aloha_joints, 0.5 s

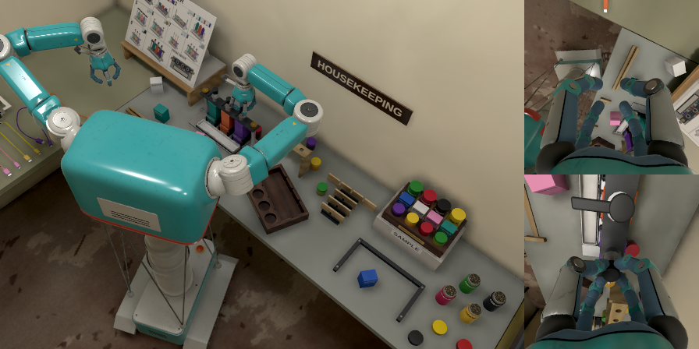R joints 80 49 -66 100 92 -93 130, 459 -164 182, -2 2 -100, 46 -89 -3, 15, tips 0 -14 121, 14 0 122, 0 15 122, -15 0 122. L joints 101 88 -84 123 -69 87 97, 366 321 271, 0 -1 -100, 74 67 0, 35, tips 0 24 123, 24 0 123, 0 -24 123, -24 0 123. Torso joints 422. Base. Camera -698 -532 1545, 54 13 -83, 29 -96 4
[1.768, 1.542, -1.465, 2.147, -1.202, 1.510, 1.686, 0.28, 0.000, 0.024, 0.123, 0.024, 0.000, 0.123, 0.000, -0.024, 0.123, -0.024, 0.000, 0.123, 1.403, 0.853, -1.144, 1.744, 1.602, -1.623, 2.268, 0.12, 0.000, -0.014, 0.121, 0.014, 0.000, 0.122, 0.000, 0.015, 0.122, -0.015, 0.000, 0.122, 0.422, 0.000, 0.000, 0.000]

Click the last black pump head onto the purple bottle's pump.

[1.768, 1.535, -1.466, 2.137, -1.201, 1.513, 1.683, 0.28, 0.000, 0.024, 0.123, 0.025, 0.000, 0.123, 0.000, -0.025, 0.123, -0.025, 0.000, 0.123, 1.385, 0.848, -1.154, 1.738, 1.583, -1.608, 2.260, 0.00, 0.000, 0.013, 0.101, -0.024, 0.000, 0.087, -0.001, -0.023, 0.087, 0.024, 0.002, 0.087, 0.421, 0.000, 0.000, 0.000]
